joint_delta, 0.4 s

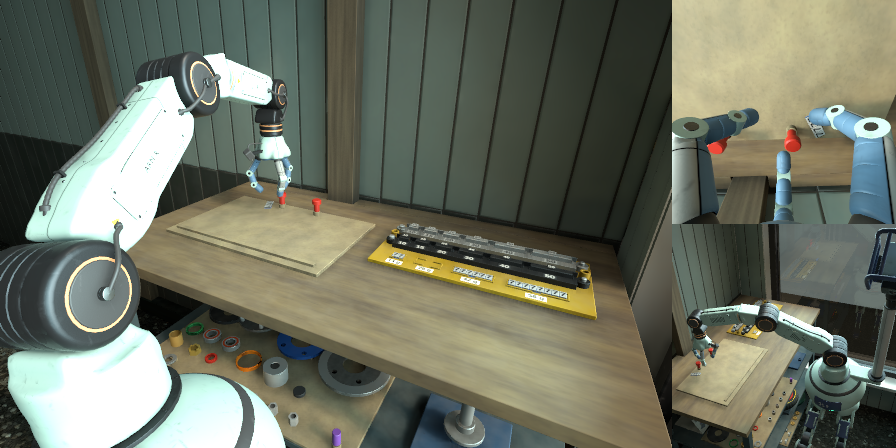R joints 76 50 50 11 78 -45, 149 -637 81, 0 1 -100, 84 -55 -1, 63, tips 0 -40 141, 34 20 142, -34 19 141. Torso joints 166. Base. Camera -477 170 414, 43 -81 -40, -88 -47 0

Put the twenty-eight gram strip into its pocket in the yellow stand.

R500500500500500500501t500500500i500500500m500500500 B537500501
